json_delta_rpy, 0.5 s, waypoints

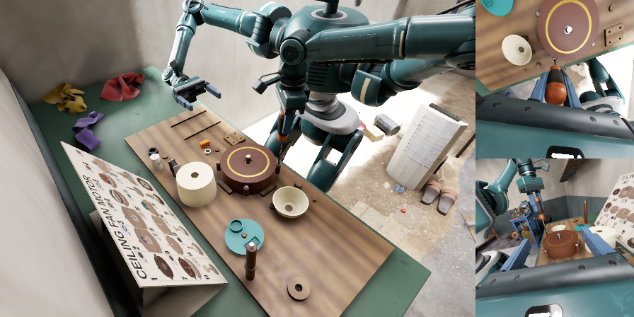R 382 -174 1010, 3 100 1, 100 -3 0, 100. L 318 114 1043, 0 -1 -100, -57 -82 1, 29. Base. Camera 784 460 1485, -46 -54 -71, -75 66 -1

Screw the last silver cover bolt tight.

{"right": {"position": {"x": 0.3, "y": 0.0, "z": -0.2}}, "left": {"position": {"x": -0.4, "y": 0.8, "z": -4.1}, "rotation": {"roll": 0.7, "pitch": -0.6, "yaw": -62.3}, "grip": 0.00}, "base": {"forward": 0.1, "left": -0.1, "turn_left": 0.0}}
